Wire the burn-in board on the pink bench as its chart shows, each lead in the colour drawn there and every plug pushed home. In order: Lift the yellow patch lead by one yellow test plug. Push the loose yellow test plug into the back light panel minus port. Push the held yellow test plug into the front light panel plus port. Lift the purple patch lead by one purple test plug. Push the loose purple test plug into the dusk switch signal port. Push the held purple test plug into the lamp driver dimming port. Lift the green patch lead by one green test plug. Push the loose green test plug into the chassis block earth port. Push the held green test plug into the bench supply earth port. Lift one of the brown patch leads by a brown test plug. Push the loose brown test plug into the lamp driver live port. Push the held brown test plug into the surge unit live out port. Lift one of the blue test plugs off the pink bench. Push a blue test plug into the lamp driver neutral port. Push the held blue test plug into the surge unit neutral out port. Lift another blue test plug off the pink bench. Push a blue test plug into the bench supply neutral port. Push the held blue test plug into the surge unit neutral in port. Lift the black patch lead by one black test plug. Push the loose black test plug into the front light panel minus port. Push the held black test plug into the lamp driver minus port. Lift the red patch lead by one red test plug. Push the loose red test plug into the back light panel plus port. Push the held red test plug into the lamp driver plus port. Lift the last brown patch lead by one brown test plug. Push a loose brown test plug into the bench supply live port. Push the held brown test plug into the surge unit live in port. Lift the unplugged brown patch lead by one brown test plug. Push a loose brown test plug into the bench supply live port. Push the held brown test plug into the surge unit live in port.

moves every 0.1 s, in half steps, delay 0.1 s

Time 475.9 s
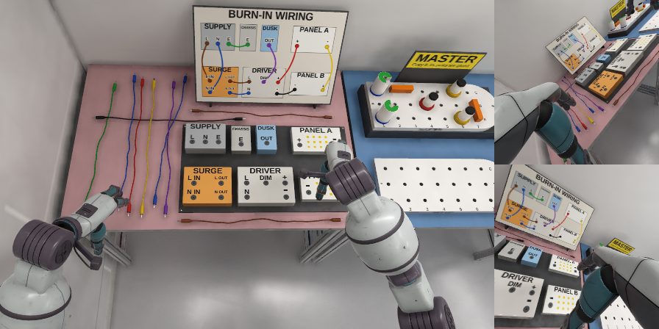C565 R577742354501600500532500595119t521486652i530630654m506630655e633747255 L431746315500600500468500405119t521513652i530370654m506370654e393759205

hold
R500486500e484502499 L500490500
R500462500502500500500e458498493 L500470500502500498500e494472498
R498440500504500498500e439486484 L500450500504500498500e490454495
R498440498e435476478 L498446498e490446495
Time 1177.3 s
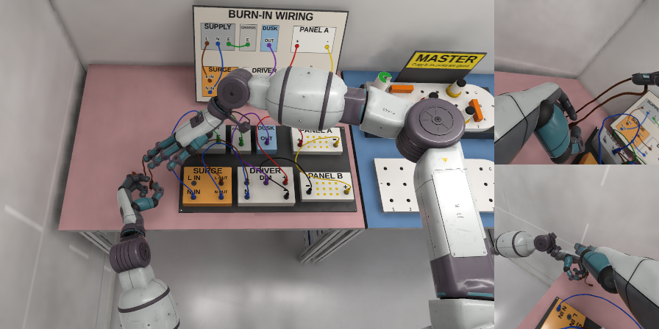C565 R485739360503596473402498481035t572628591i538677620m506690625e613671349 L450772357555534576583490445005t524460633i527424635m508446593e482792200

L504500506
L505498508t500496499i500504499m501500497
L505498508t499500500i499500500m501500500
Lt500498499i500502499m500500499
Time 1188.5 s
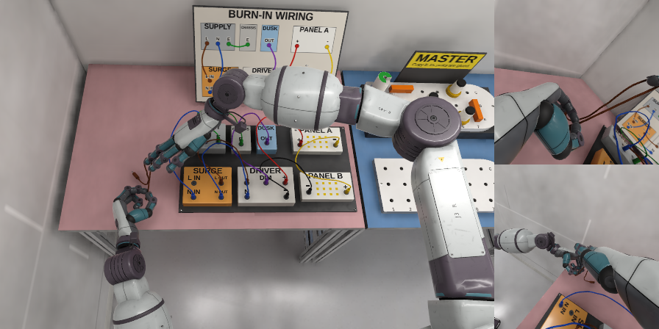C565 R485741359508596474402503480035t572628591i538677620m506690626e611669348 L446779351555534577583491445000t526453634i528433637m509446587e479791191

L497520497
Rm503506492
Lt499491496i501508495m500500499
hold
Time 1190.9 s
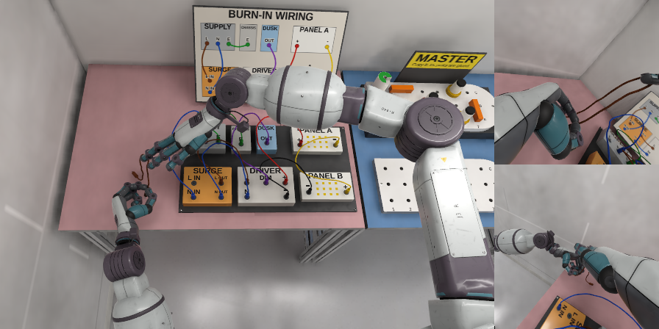C565 R485739360504596474402499480038t572628591i538677620m508695618e613670349 L447773352555534576583490445000t525452634i527433637m509445580e479791194

Rm499497504
Rm499497504
Rm499497503
Rm499497503
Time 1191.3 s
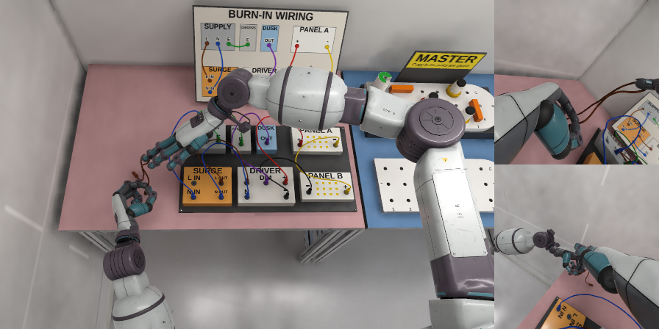C565 R485739360503596473402498481036t572628591i538677620m507692623e613671349 L447771353555534576583490445000t525452634i527433637m509445580e479791195

hold
Rm499499501
L500498500
hold
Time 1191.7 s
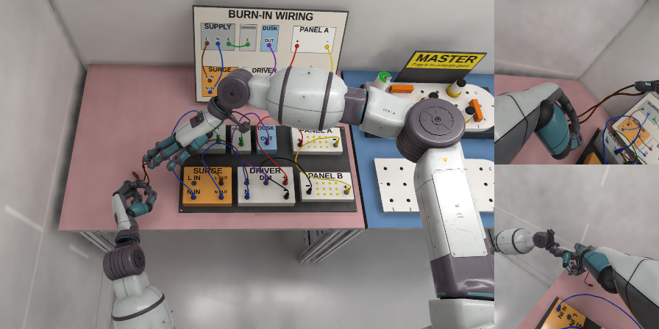C565 R485739360503596473402497481035t572628591i538677620m506689625e613671349 L447770353555534576583490445000t525452634i527433637m509445580e479791195

hold
hold
L497498501502500501500
R498498499498500499500 L495496502504500501500
R496496499496500499500 L489494500508502503500
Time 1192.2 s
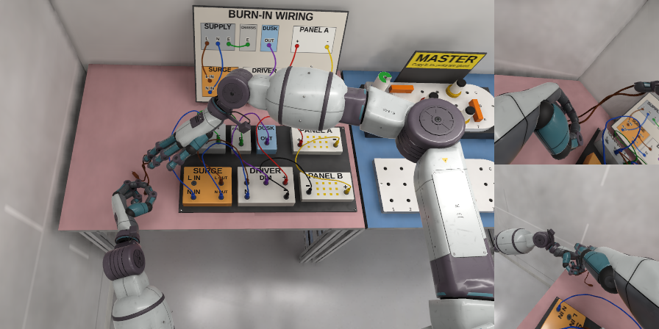C565 R485739360503596473402497481035t572628591i538677620m506689626e613671349 L447770353555534577583491445000t525452634i527433637m509445580e479791195

R492494497494500500500 L483492500509502503500
R491492497492500499500 L474490501513502505500
R489488496490500498500 L471488504517502506500
R488486498488502498500 L468484505521504508500
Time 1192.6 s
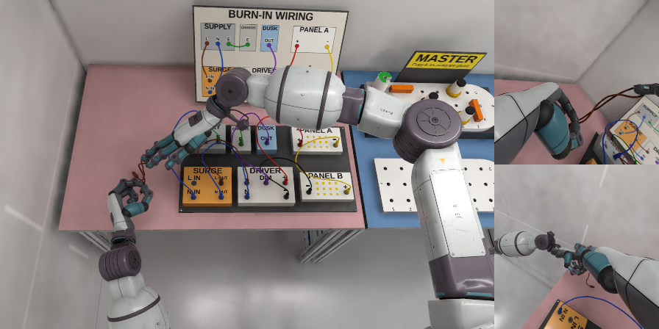C565 R484738359503595470402497481035t572628591i538677620m506689626e612672349 L444768353555530578582496443000t525452634i527433637m509445580e476790194

R488486498486502497500 L466480506523506508500
R486486497486500497500m501500501e477502500 L462476510526506510500
R483484494484500498500e475502499 L462476511526506510500
R482484496484502498500 L462478511526506510500e411454486
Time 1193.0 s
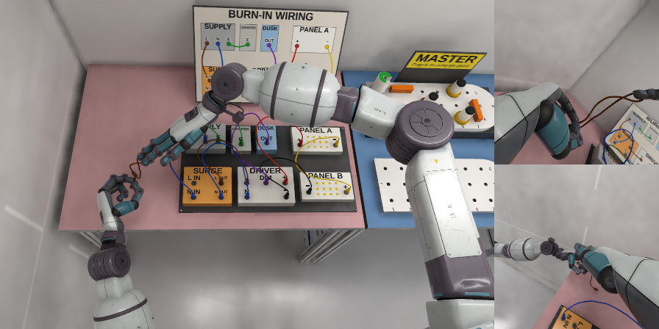C565 R481735358504592461402497482035t572628591i538677620m506690626e608673349 L438764355556522580580511441000t525452634i527433637m509445580e463785190

R484484496486502497500 L465480515524506509500e447472506
R486484497486500497500 L468480518523504506500
R487482495484500498500m499500499 L469476525527506508500
R484480496482502498500e475528497 L470470529530506511500
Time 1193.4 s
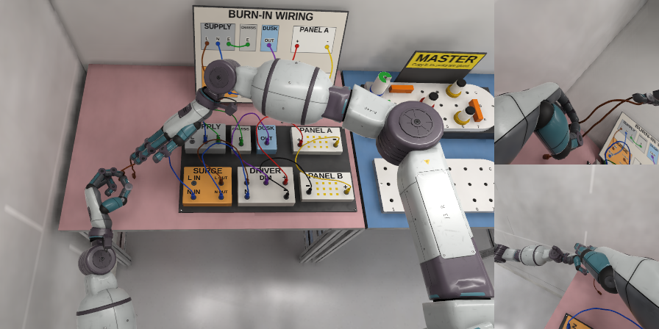C565 R478731356505587452402496483035t572628591i538677620m507689627e603674348 L430759358558512580577526441000t525452634i527433637m509445580e452780191

R482478496480502497500e472534496 L473468533534508513500
R480480497480502497500m500501499e470530495 L474468535534508512500
R478480496482502498500e470522495 L477468538534508512500
R479480492482502498500e468522495 L481466540532506512500
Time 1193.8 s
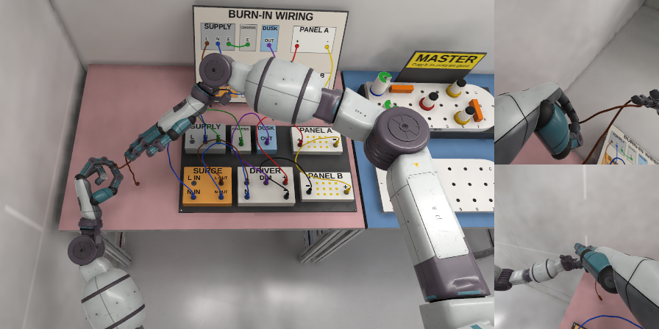C565 R475726355506580440401496484035t572628591i538677620m506689626e597680348 L424752364562499578571545445000t525451634i527433637m509445580e469787214

R483482494482500498500e470524493 L488468538530506511500e505480589
R485480494484500498500e470524493 L493468536526506510500
R484484496484502496500e474524495 L496470533524506509500
R484484496486502497500e477520494 L499470532523506506500
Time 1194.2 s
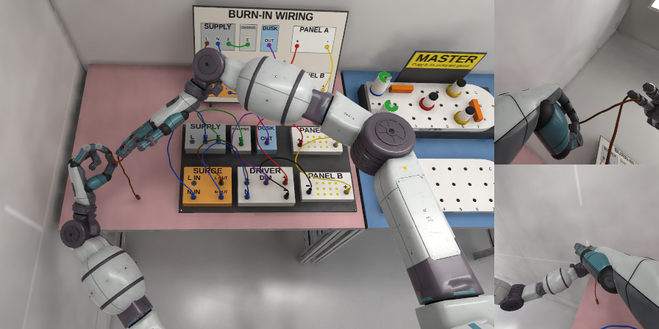C565 R471722354507572431401495486035t572628591i538677620m506690625e591684346 L421745371566487574564561454000t525451634i527433637m509445580e471784233

R488486498488500498500e477518494 L500472528521504508500
R491490497490500498500e481518493 L500474523517504506500
R492492497492500499500 L502480518513504505500
R492492497492500499500 L503484514511504504500
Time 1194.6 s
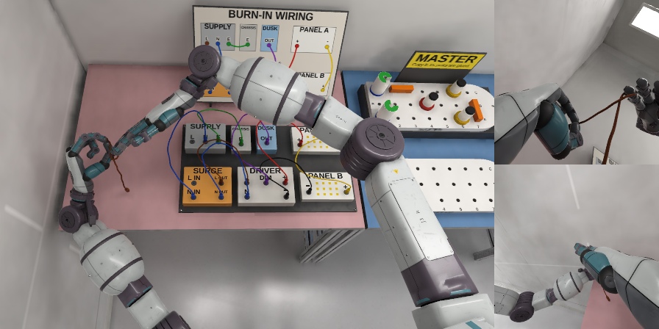C565 R468719353507566425401496487035t572628591i538677620m506690625e587688345 L421739376569480570559571462000t525451634i527433637m509445580e471779246

R496494499 L502490507508502503500
R498498499 L500496504
L499496502502500501500
hold
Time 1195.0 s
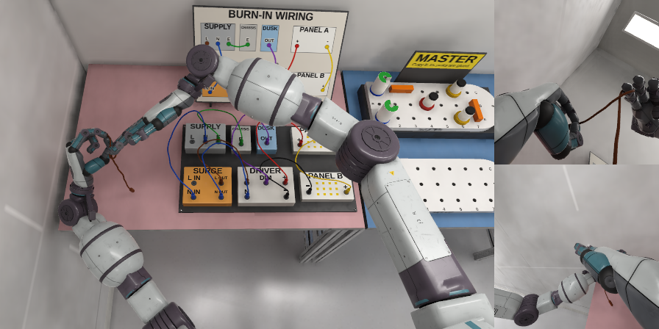C565 R467718353508563422401496487035t572628591i538677620m506690625e585689345 L421737378570477567557574465000t525451634i527433637m509445580e470776251

L500500500
hold
hold
Rm500500501
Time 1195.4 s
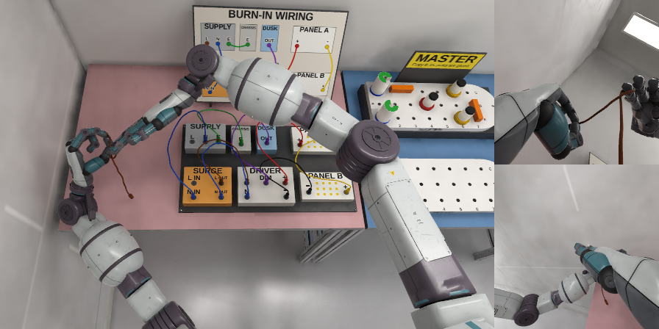C565 R467718352508563423401496487035t572628591i538677620m506690625e585689345 L422736378571477567557574465000t525451634i527433637m509445580e470776251

hold
hold
hold
Rm501500499
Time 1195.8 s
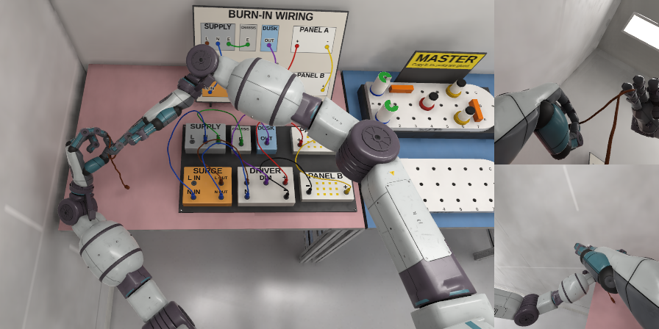C565 R467718353508563423401496487035t572628591i538677620m506690626e585689345 L422736378571477567557574465000t525451634i527433637m509445580e470776251

hold
Rm501500498
Rm500500498
Rm500500497
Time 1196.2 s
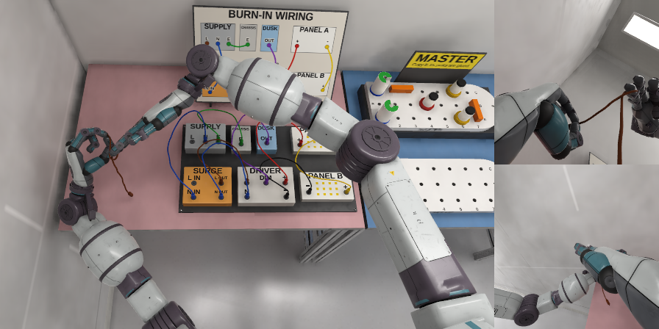C565 R467718353508563423401496487033t572628591i538677620m507686630e585689345 L421736378571477567557574465000t525451634i527433637m509445580e470776251

Rm500505490
hold
Rm500505492
Rm500504495
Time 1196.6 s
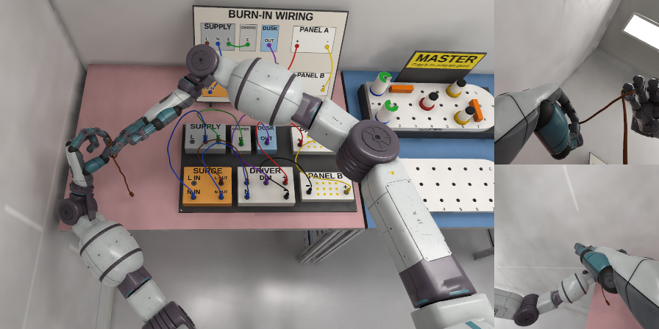C565 R467718353508563423401496487035t572628591i538677620m507689623e585689345 L422736378571477567557574465000t525451634i527433637m509445580e470776251

Rm500504495 L500502500
Rm500503497 L499504504
Rm500502498 L495506507
Rm500501501 L495506509
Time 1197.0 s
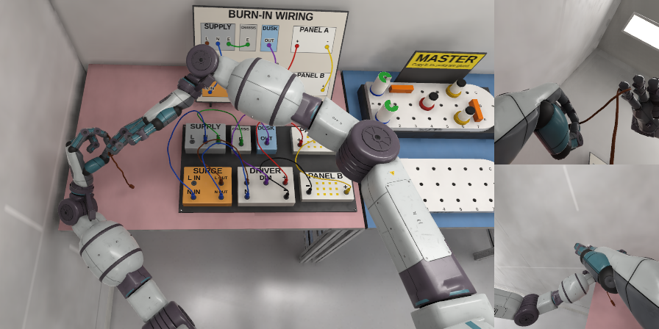C565 R467718352508563423401496487037t572628591i538677620m506694617e585689345 L421737379571477567557574465000t525451634i527433637m509445580e470776252

Rm500499503 L495508509
Rm500496506 L495508509
Rm500493509 L495506507
Rm500494509
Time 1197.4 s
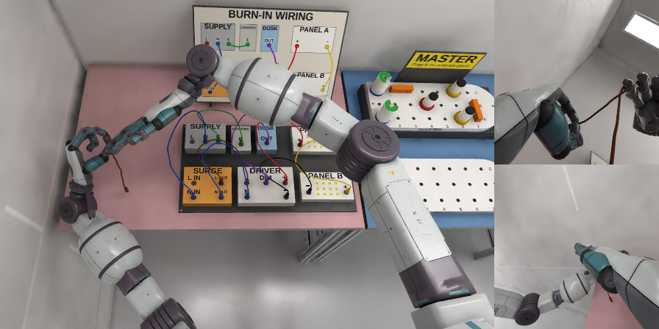C565 R467718353508563423401496487037t572628591i538677620m506693620e585689345 L420738380571477567557574465000t525451634i527433637m509445580e469775254

Rm501495507
hold
Rm501499501
hold
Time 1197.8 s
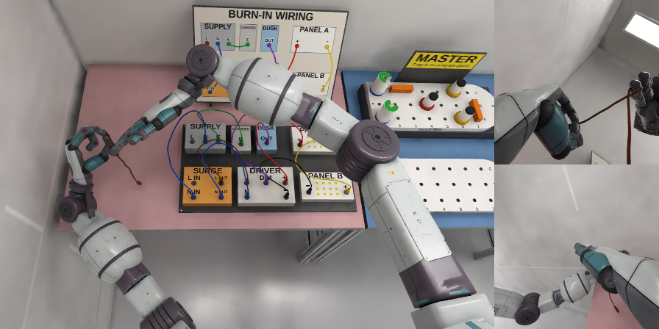C565 R467718353508563423401496487033t572628591i538677620m506686630e585689345 L420738381571477567557574465000t525451634i527433637m509445580e469774254

Rm501501498 L499502502
Rm501502498 L499504504
Rm501502498 L495506507
Rm502501498 L495508509
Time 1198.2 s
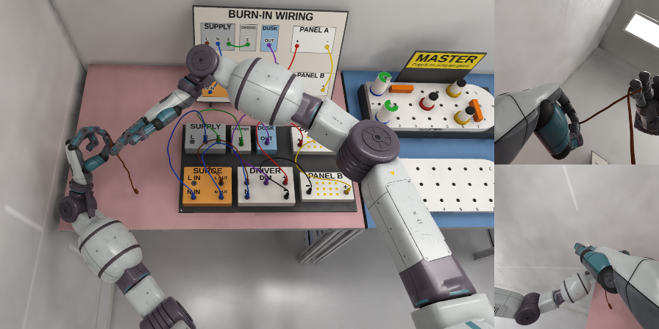C565 R467718353508563423401496487034t572628591i538677620m506688628e585689345 L420739381571477567557574465000t525451634i527433637m509445580e469774254

Rm502501499 L495506507
L498506506
Rm502500500 L499502502
hold
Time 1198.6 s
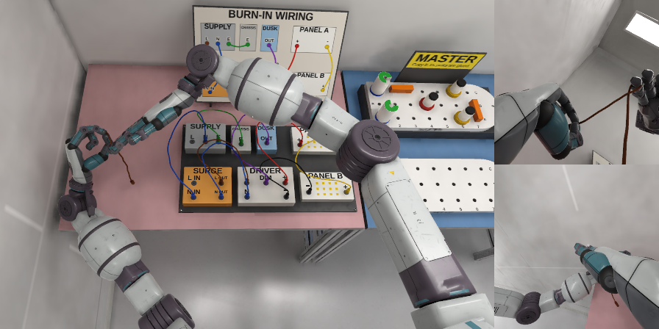C565 R467718353508563422401496487035t572628591i538677620m506691625e585689345 L419740383571477567557574465000t525451634i527433637m509445580e468773256

hold
Rm503499501
hold
L499502504
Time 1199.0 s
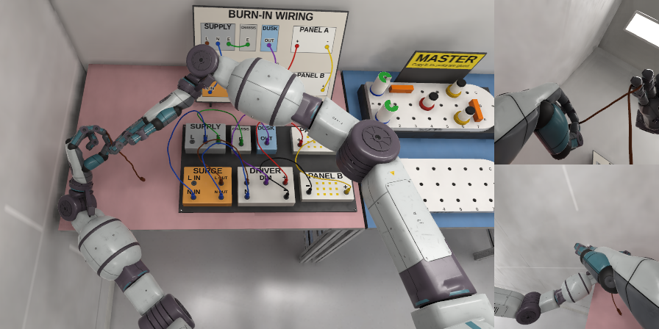C565 R467718353507563422401496488035t572628591i538677620m505690625e585689345 L419740382570477567557574465000t525451634i527433637m509445580e468773256

Rm503499501 L495506507
L495508509
R500498500499500502500m504498502 L495508509
L495506507
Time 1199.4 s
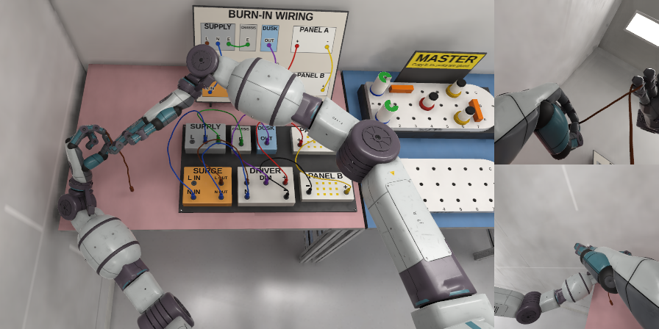C565 R467718353507563422401497488035t572628591i538677620m504690625e585689345 L419741383570477567557574466000t525451634i527433637m509445580e468772257

R501498498499498502500
Rm506498503
Rm507498503 L500504500
Rm507497503
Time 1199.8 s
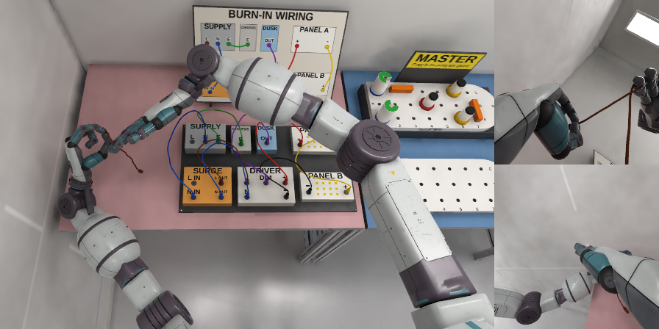C565 R467718353507562422401497489035t572628591i538677620m504690624e585689345 L418741384570477567557574466000t525451634i527433637m509445580e467771258

Rm508497503
L499504502
L496506505
Rm508497503 L495510507
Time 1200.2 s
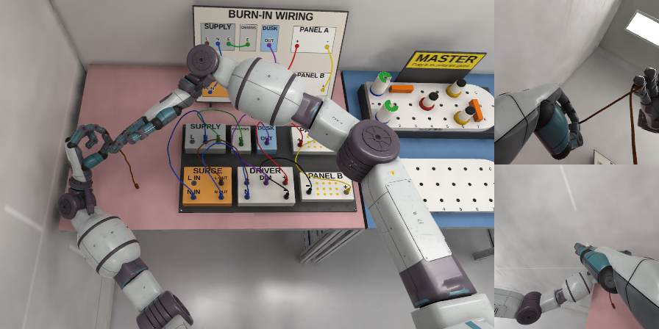C565 R467718353507562422401497489035t572628591i538677620m505690625e585689345 L418741384570477567557574466000t525451634i527433637m509445580e467771258

Rm509497503 L495510509
hold
hold
Rm510497503 L497504501
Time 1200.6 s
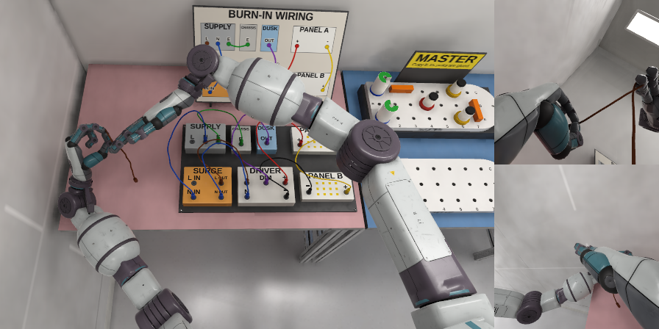C565 R467718353507562422401498489035t572628591i538677620m505690625e585689345 L418742385570477567557575466000t525451634i527433637m509445580e466770259

hold
hold
hold
Rm509497503 L498506506
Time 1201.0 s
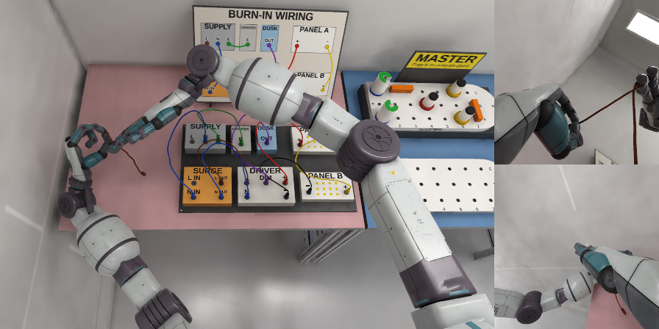C565 R467718353507562422401498489035t572628591i538677620m506690625e585689345 L417742385570477567557575466000t525451634i527433637m509445580e466770259

L495508507
L495508507
L495508507
Rm510497504
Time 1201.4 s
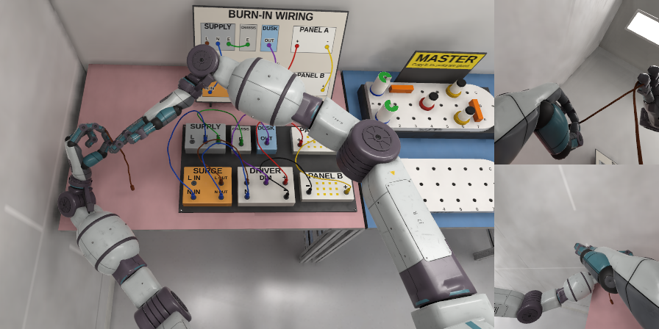C565 R467718353507562422401498490035t572628591i538677620m506690625e585689345 L417743386570477567557575466000t525451634i527433637m509445580e466769260

hold
Rm501499501
Rm493502498
Rm492503497
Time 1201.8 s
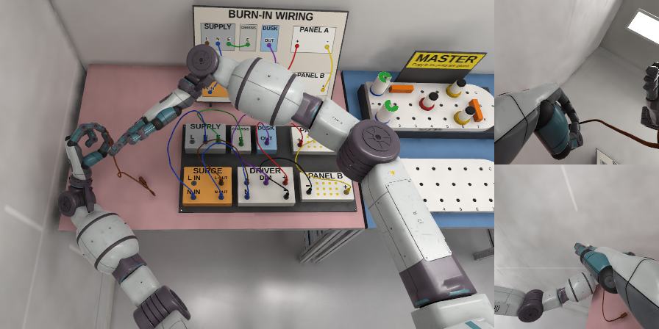C565 R467718353507562422401497488034t572628591i538677620m515687629e585689345 L417744387570477567557574466000t525451634i527433637m509445580e465768261

hold
hold
hold
hold
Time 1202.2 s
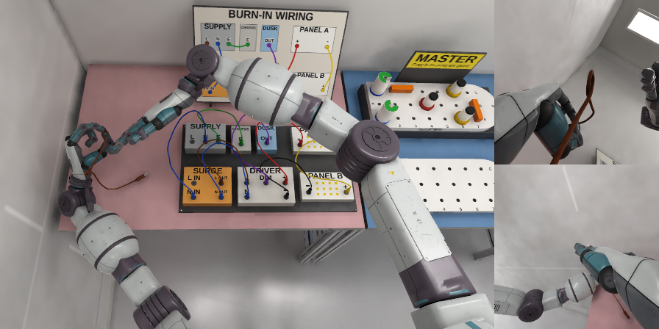C565 R467718353507562422401496488035t572628591i538677620m507690626e585689345 L417744387570477567557574465000t525451634i527433637m509445580e465768261

hold
hold
hold
hold
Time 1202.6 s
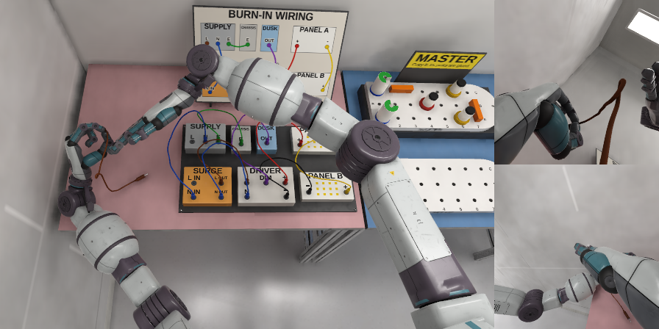C565 R467718353507562422401496488035t572628591i538677620m507690626e585689345 L417744387570477567557574465000t525451634i527433637m509445580e465768261

hold
hold
hold
Rt507496503i500497504m500499501
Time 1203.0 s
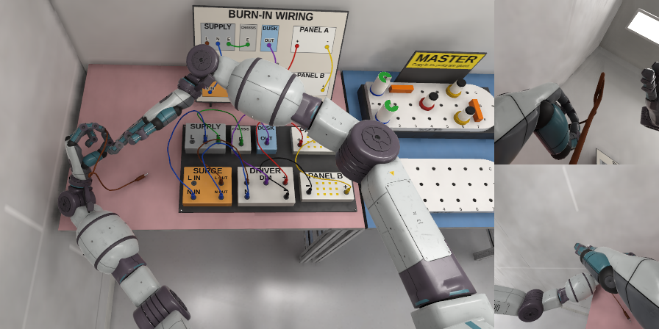C565 R467718353507562422401496488035t572628591i538677620m507690626e585689345 L417744387570477567557574465000t525451634i527433637m509445580e465768261

Rt525472518i499486515m500489510
Rt524436540i497469526m501472520
Rt491405554i497460527m502455523
Rt437393543m502459516
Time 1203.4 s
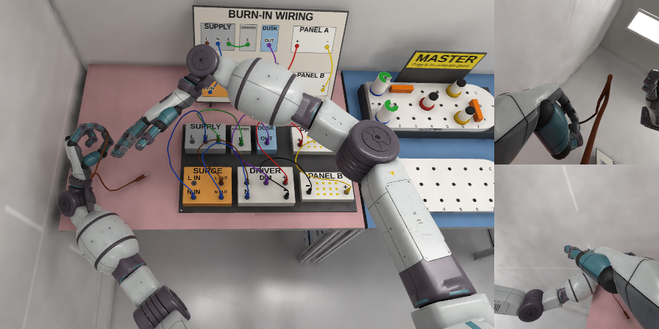C565 R467718353507562422401496487049t595600611i536662636m507676638e585689345 L417744387570477567557574465000t525451634i527433637m509445580e465768261

Rt434423521i499484508m501474508
Rt451458502i499493503m501486503
Rt481482496
Rt491493498m500497500
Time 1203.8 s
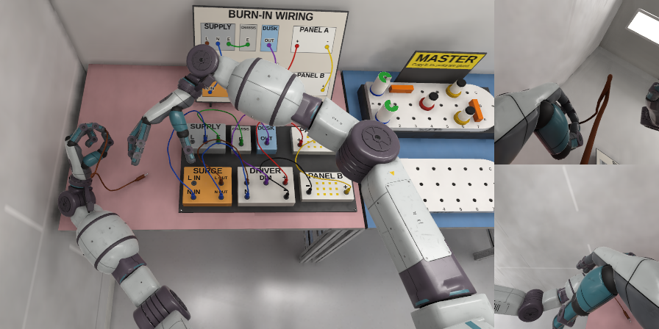C565 R467718353507562422401496487119t531493654i534631653m509633655e585689345 L417744387570477567557574465000t525451634i527433637m509445580e465768261

Rt496501500m500499499
R504494489510504497500t497507501i500496501m500496500
R511486476522512493500t499510501i500493501m500493500
R520478465534518489500t500511500i500491500m500490500
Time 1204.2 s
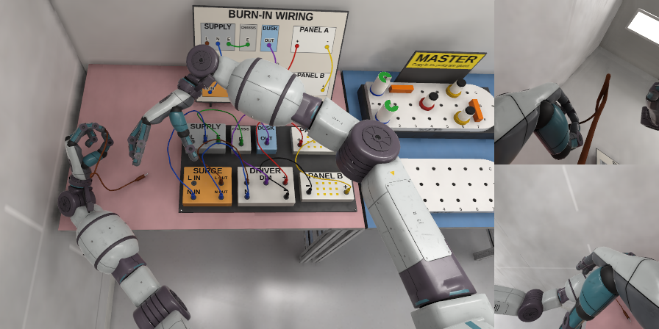C565 R467718352507564423401497488119t522489653i533628654m509629654e587688345 L416744387570477567557574465000t525451634i527433637m509445580e465769261

R526476458541522487500t500509500i500491500m500489500e592412517
R525482460546526485500i500490500m500489500e584394510 L492502499490496505500
R521492467548528486500i500490500m500489500e568384502 L476508502477492511500
R515504476549526484500t500501498i500490500m500490500 L466512500462488516500
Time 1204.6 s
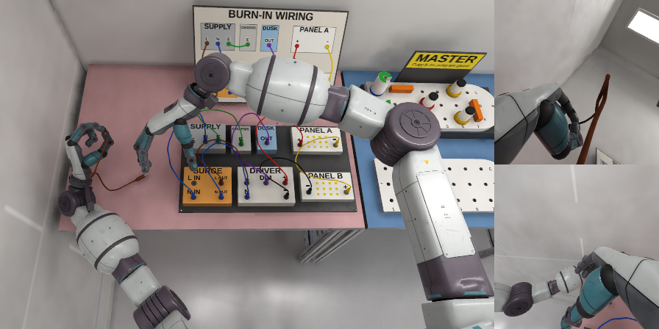C565 R471714346504581442400508503092t522503655i533615655m509615655e603672348 L416744387570479568557574464000t525451634i527433637m509445580e465769260

R513512481549526484500t500505500i500490500m500490500 L464520499454484519500
R512520492549526484500t500508500i500489500m500490500 L469524497449482522500e442514410
R511528498551526485500t500510500i500489500m500489500 L475528497449482524500
R510540508549524484500t500511500i500489500m500489500 L487534495446480525500
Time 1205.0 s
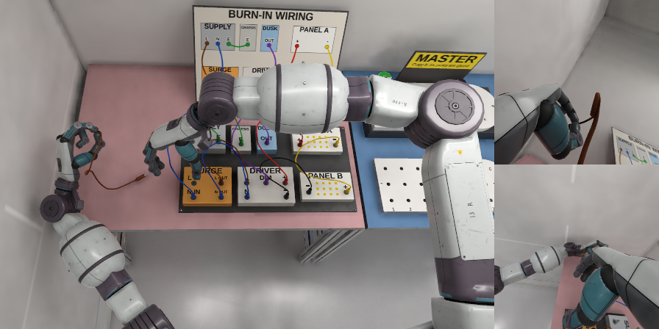C565 R474717343506596471404514526075t522507653i533602655m509602655e609648345 L410749388565509576552568448000t525451634i527433637m509445580e456771247

R507548515549524484500t500511500i500490500m500489500 L495538492449480524500
R506554519547524483500t500511500i500495500m500494500 L501540492451482522500
R506552519546524485500t500510500i500494500m500495500e431456472 L503540492454484521500
R505550521546522485500t500510500m500496500e436500489 L503538492454484521500e405432446
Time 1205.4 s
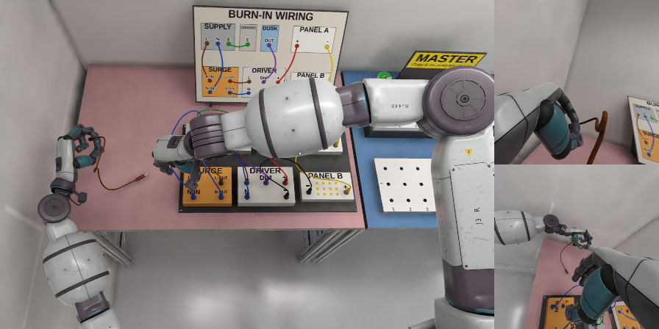C565 R477726347515599501412513546048t522520653i533589655m509589655e600630339 L408758387551545573549554432000t525451634i527433637m509445580e439767228

R505552521543522486500t500503499i500496499m500496499e437536502 L505540493456484522500e430442470
R503550520542522486500t500499500i500499500m500499500e437554509 L506540496456484522500e465466498
R501540520538518489500t500501500m500499500e440552506 L507542498451484522500
R499534515529514490500t500503500i500499500m500499500e445536499 L505546498449482522500
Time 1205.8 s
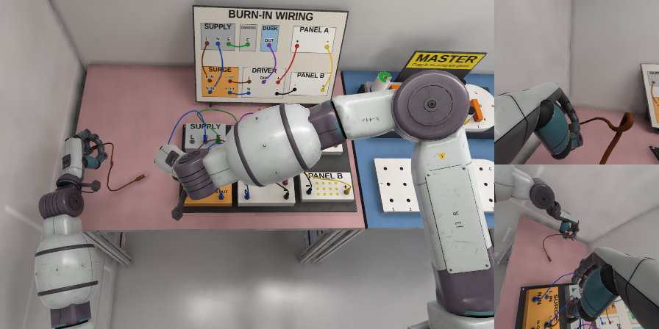C565 R478736352526593526422505562037t522527653i533585654m509585654e588634338 L408768385535572559550539423000t525451634i527433637m509445580e426757222

R500520506517508494500t501513497i500494498m500494498 L503548497449482524500
Rt500502500i501500500m500501500 L505546498449482524500
Rt500503500i500499500m500499500 L508548496449484524500
Rt499496501i500503501m500503501 L507552498452486521500
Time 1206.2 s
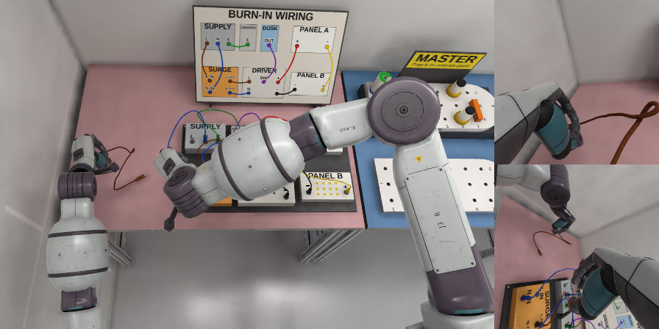C565 R478740354532587537426499567026t522535652i534582654m509582653e581638338 L408779383517593533556519419000t525451634i527433637m509445580e427755231

R501502503 L504550500460488517500
L504550500467490513500
L503546499477494511500
L504538501485496507500
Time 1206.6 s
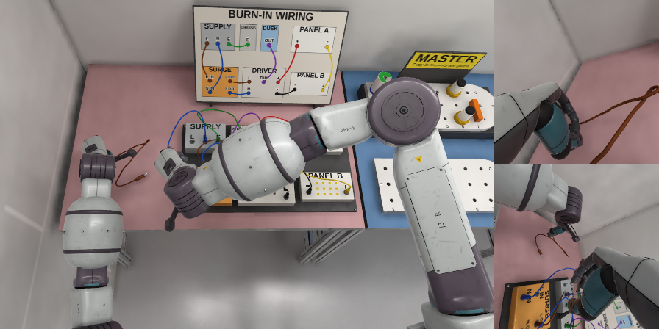C565 R479740354532587537426499567033t522531653i534584655m509585654e581638338 L409790382503600507562503422000t525451634i527433637m509445580e430753242

L503536499
L503534499
L501534498499500502500
L500528500
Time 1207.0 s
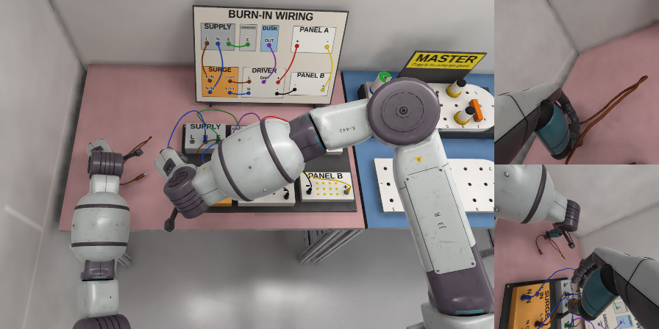C565 R479740354532587537426499567033t522531653i534584655m509585654e581638338 L409797381500600500563500423000t525451634i527433637m509445580e432754245

L500518500
hold
hold
hold
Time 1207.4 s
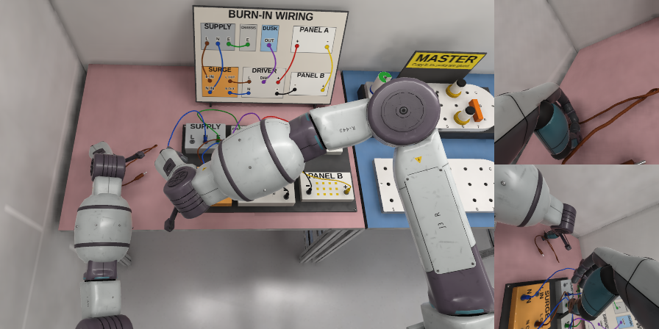C565 R479740354532587537426499567033t522531653i534584655m509585654e581638338 L409801381500600500564500423000t525451634i527433637m509445580e433755245

Lt502484491m500499499
Lt502487492i503513491m500500501
Lt501498497i501502496m500501506
Lt500508499i499490499m500502510
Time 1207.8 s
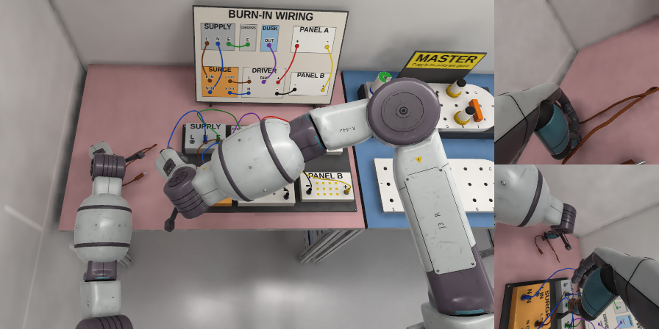C565 R479740354532587537426499567033t522531653i534584655m509585654e581638338 L409801381500600500564500423000t525451634i527433637m509444579e433755245

Lt500512500i499488499m500500508
Lt499512501i498488500m499500507
Lt499506501i499494500
Li500499500m500500503
